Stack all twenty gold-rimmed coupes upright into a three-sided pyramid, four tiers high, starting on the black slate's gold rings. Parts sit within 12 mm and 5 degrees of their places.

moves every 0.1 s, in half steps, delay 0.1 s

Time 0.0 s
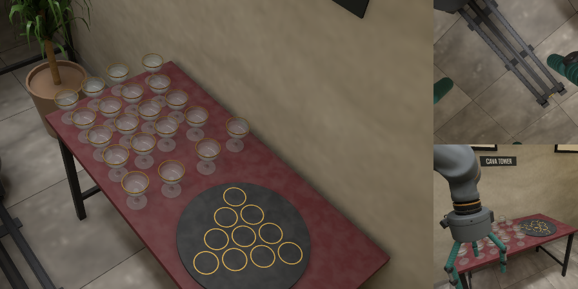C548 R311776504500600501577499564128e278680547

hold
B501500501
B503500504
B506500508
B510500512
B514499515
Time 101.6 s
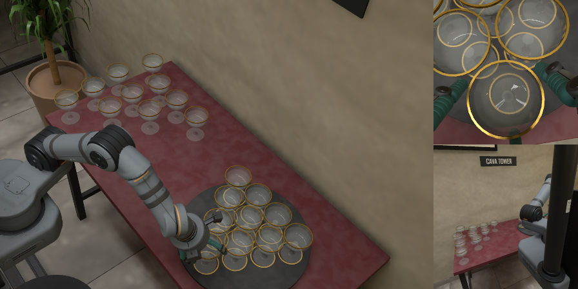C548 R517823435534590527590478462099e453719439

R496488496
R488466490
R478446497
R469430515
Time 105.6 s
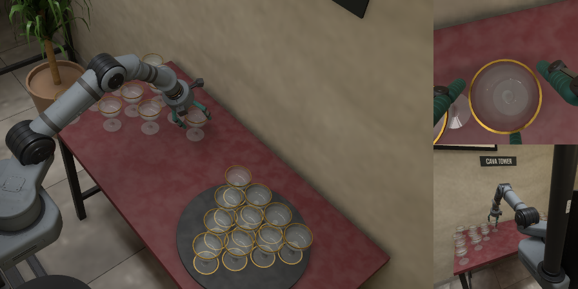C548 R505826575538587531588475460103e439731519

hold
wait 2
R500500500
R500500500500500500475
hold
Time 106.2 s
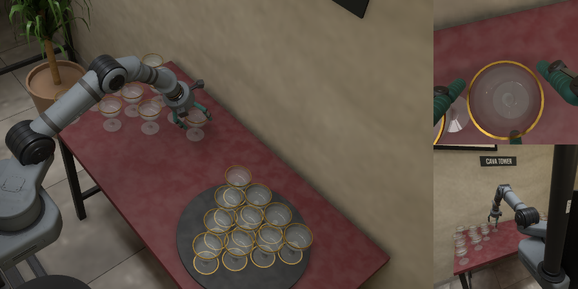C548 R505827575539586532588475460103e439732519

hold
hold
hold
hold
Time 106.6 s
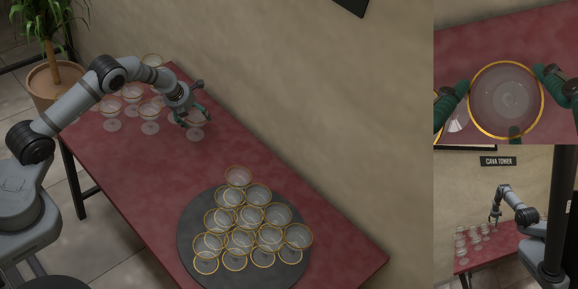C548 R505826575539587532588475460092e439732519

hold
hold
R500488500
R500464500
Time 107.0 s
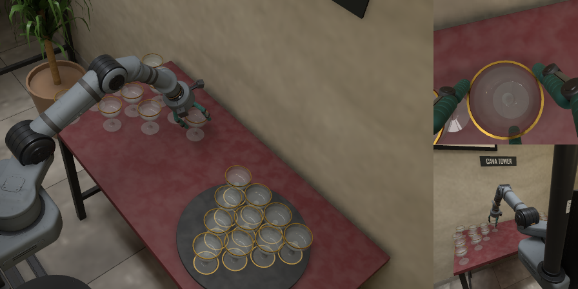C548 R505826575539587532588475460091e439731519

R502436498
R502414496
R509402486500502500500
R521402467500504500500
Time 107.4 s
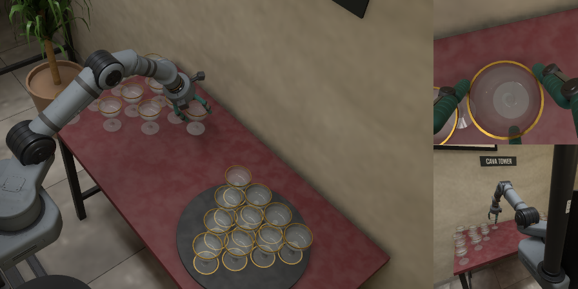C548 R505814575539586532588475460091e437725517

R534416445500506500500
R545436426500508500500
R553456414500508500500
R555470408500508502500
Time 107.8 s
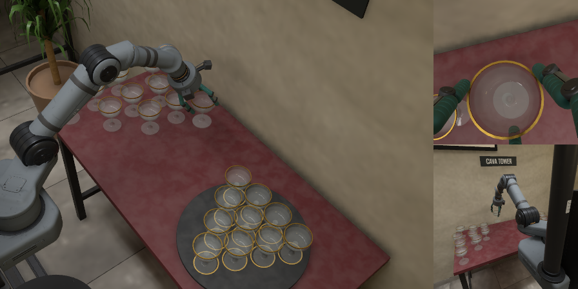C548 R511796564540586530587475457091e437715508

R555480404500508502500
R557484404500508500500
R555484404498510500500
R555482404498510500500
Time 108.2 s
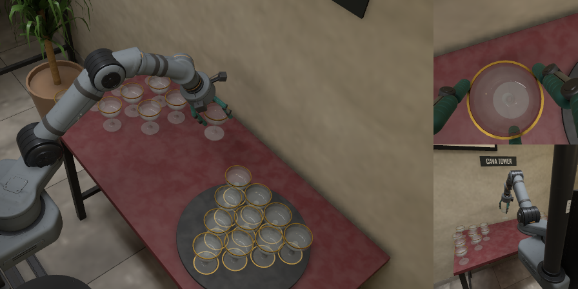C548 R523791544541586528584476452091e442710497

R557484404500508500500
R557484404500508500500
R557484404500508500500
R555484406500510498500
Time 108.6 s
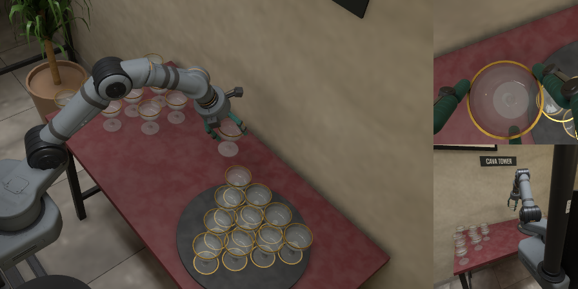C548 R536788520543587525580476446091e451709484

R555484406500510498500
R553484406500508500500
R555484406500508500500
R557484404500508498500
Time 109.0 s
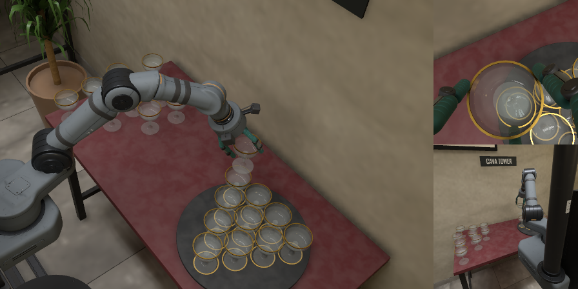C548 R547784500545587522577476441091e458710474

R555484404500508498500
R555484406500508500500
R555484406500510500500
R557484406500510498500
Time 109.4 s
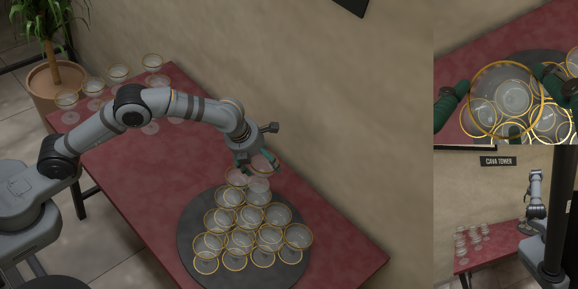C548 R559781479546587519573475436091e468713462

R555486406502508498500
R555494406502506498500
R551510412500506498500
R541532430
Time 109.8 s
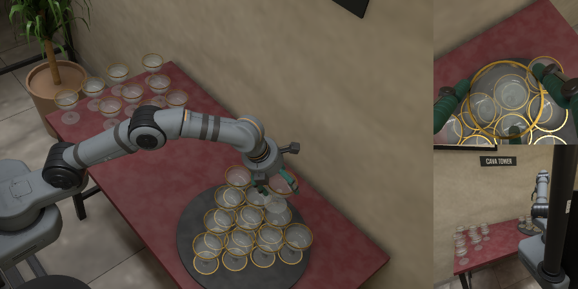C548 R569779461547587517570475433091e476718452

R526542457
R511542482
R502528496
R498512502
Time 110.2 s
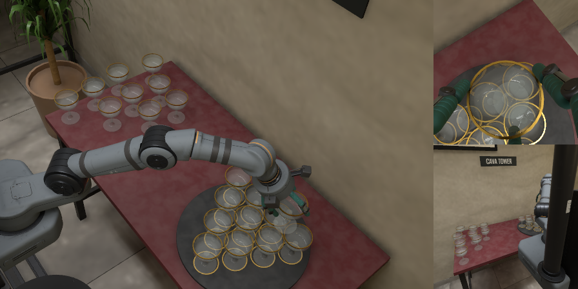C548 R575787450547587516569475432091e482724445

hold
hold
hold
hold
R498510502500500498500
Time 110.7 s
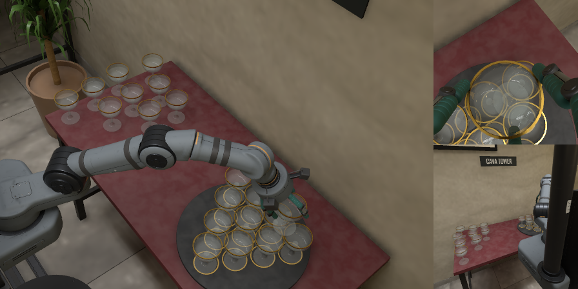C548 R575789451548586516568475431091e481725446

R496522502500500496500
R496526502
R496520500498500498500
R498516498
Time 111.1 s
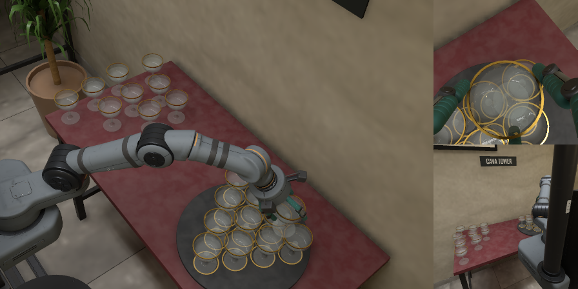C548 R575793451549585516568473432091e480725447

R500510500
hold
R500504502
hold
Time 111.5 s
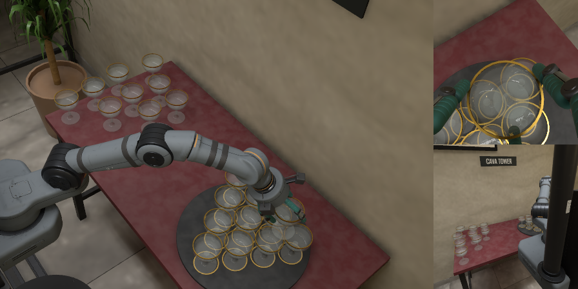C548 R574794451550585515568473432091e480725448

hold
R500500500
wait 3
R500500500500500500510
R500500500500500500508
hold
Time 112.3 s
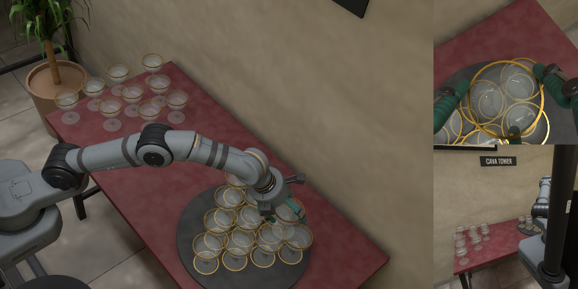C548 R574794451550585515568473432094e480725448

hold
R496494500
R486476497
R468458497
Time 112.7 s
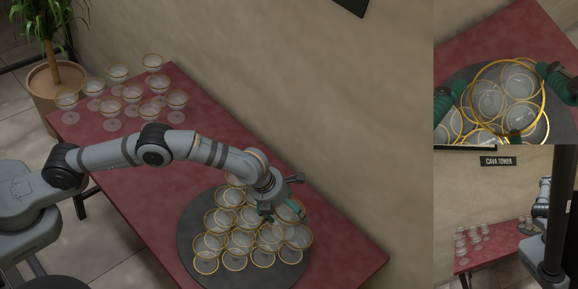C548 R574793451550585515568473432099e479725448

R448444506
R433448524500498502500
R422468551500496502500
R420494569498492504500
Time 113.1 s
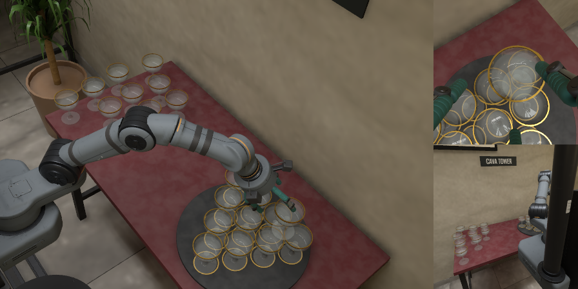C548 R560782456550585516568473432099e466711453

R423510579498490504500
R427520581498490504500
R427522583498488504500
R427522585498488506500
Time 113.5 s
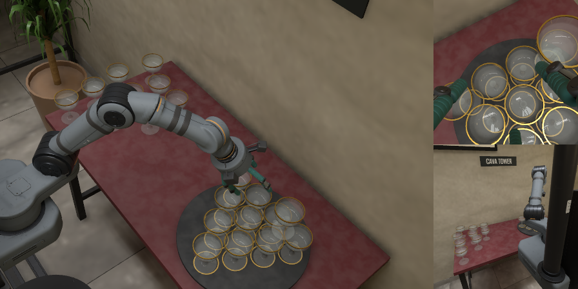C548 R544786473548586519574473438099e453705464

R427524583500488506500
R429524583500488504500
R429522581498488504500
R429522583498488504500
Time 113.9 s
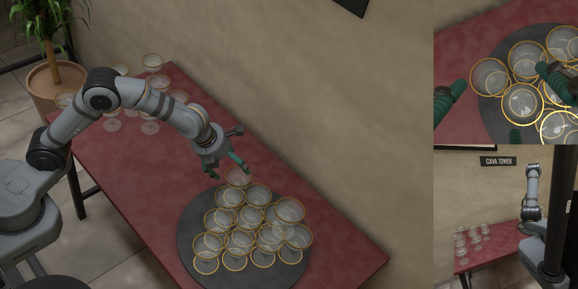C548 R529791491544587523579474445099e443702473

R429524581498488504500
R429524581500488504500
R429522583500488502500
R429522583498488502500
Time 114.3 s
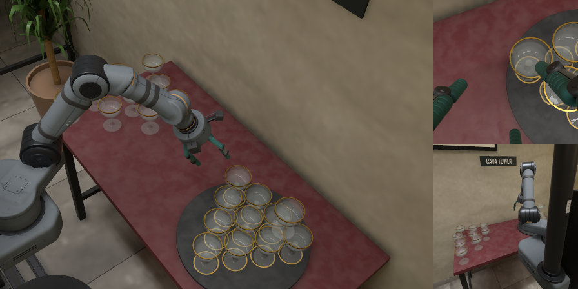C548 R514796509540588526584475452099e435701481

R429522583498488504500
R429522583498490504500
R429522581500490502500
R427522581500488502500
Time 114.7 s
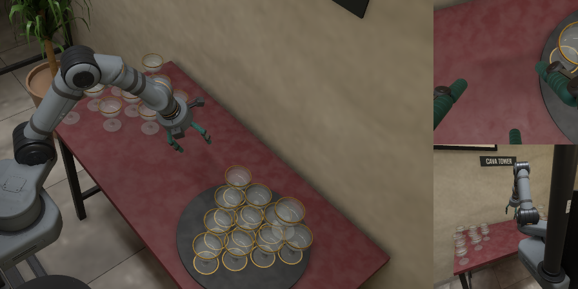C548 R499800527536589528588477459099e427701489

R429522583498488502500
R429524583498488502500
R429522583500488502500
R429522581500488502500
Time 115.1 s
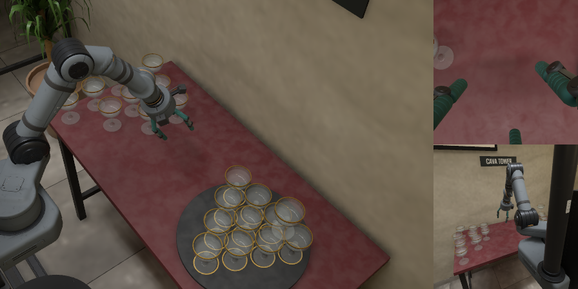C548 R486805543533590530591477466099e423702496

R429522583498488502500
R429522583498488502500
R429522583500490502500
R431520579500492502500
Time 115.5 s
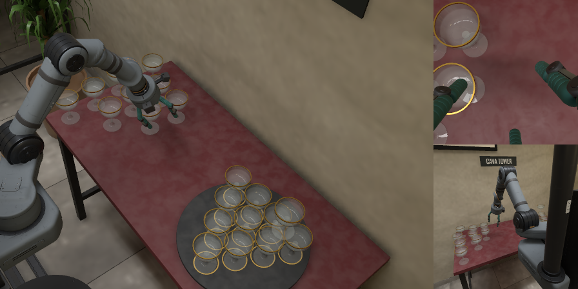C548 R471810560529590531594478475099e416705506

R437518570
R448516560
R462512543
R477508529
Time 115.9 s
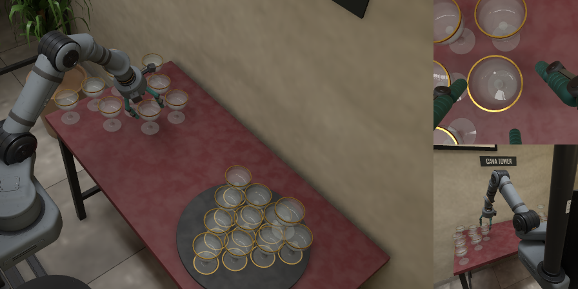C548 R458814575528591531595479477099e409710515

R490502512502498500500
hold
hold
R500500500
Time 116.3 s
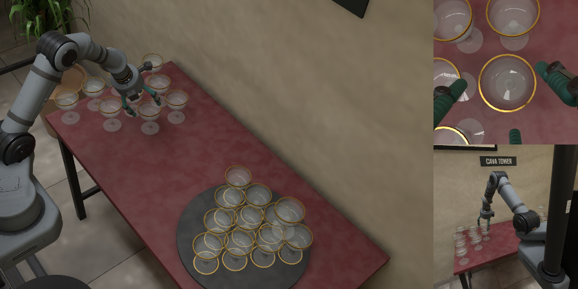C548 R456814577527591532595479478099e407712517

R502510504500500500503
R510530508
R516546511
R517546513
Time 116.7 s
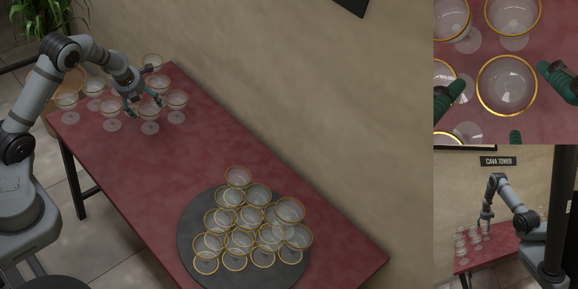C548 R458820579527591532595479478102e410716519

R510538512
R506526508
R504516506
hold
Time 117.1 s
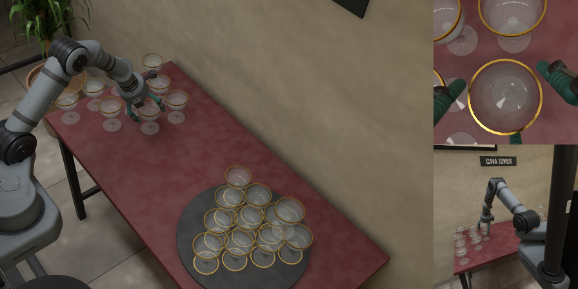C548 R460826581527591532595479478102e413720522

hold
R500500500
hold
R502500500500500500475
hold
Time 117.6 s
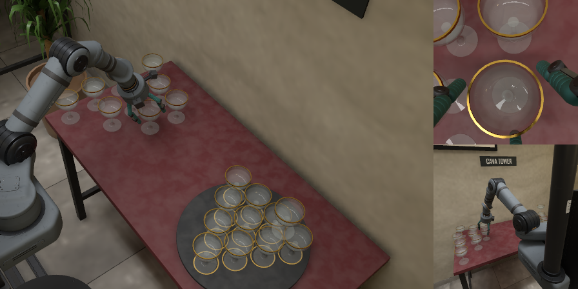C548 R460826581527591532595479478102e413721522

R500500500
hold
hold
hold
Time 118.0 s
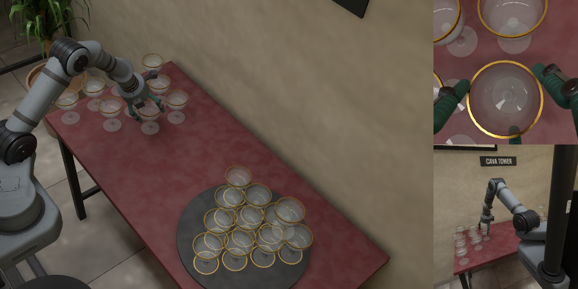C548 R460826581527591532595479478091e413721522

hold
hold
hold
hold
